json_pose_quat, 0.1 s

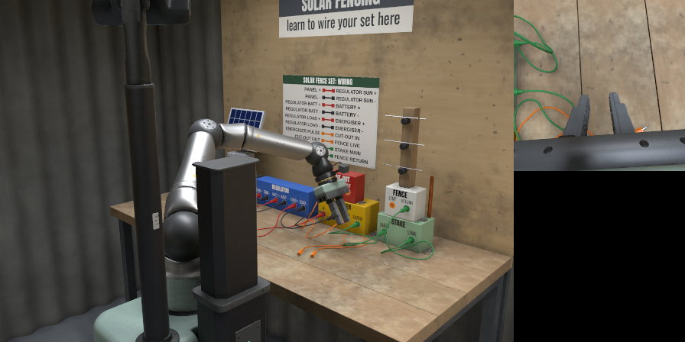R -1 -562 124, -49 -1 -87, -1 100 0, 25. Base. Camera -844 588 630, 71 -66 -24, -68 -73 -1
{"arm": {"position": [-0.001, -0.562, 0.124], "rotation": [0.253, 0.005, -0.967, 0.004], "gripper": 0.025}, "base": [0.000, 0.000, 0.000]}

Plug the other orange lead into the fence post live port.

{"arm": {"position": [0.029, -0.534, 0.098], "rotation": [0.251, -0.195, -0.947, -0.052]}}
